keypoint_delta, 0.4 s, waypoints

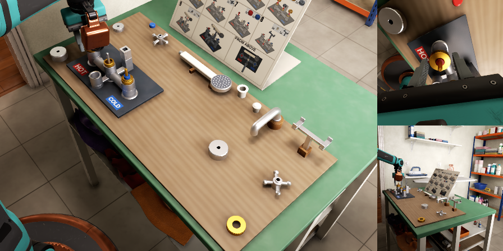R -280 699 876, 0 100 0, 87 0 50, 51. Camera 790, 1 78 63, 100 -1 0

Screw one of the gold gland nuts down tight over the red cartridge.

R500500500558500463443501534
